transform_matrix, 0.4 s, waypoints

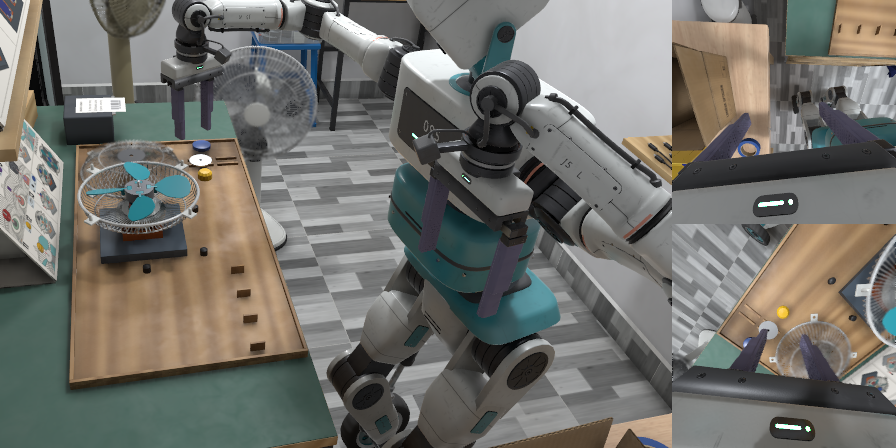R 395 -519 125, 0 0 -100, 92 38 1, 62. L 281 279 307, 0 0 -100, 0 -100 0, 128. Base. Camera 788 804 865, -42 -70 -58, -89 45 10
right matrix: -0.382 0.924 0.004 0.395 0.924 0.382 0.004 -0.519 0.003 0.005 -1.000 0.125; gripper: 0.062
left matrix: 1.000 0.000 0.000 0.281 0.000 -1.000 -0.001 0.279 0.000 0.001 -1.000 0.307; gripper: 0.128
base: 0.000 0.000 0.000

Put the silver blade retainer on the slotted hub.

right matrix: -0.485 0.874 -0.001 0.368 0.874 0.485 0.000 -0.553 0.001 -0.001 -1.000 0.067
left matrix: 1.000 0.000 0.000 0.282 0.000 -1.000 0.000 0.278 0.000 0.000 -1.000 0.307
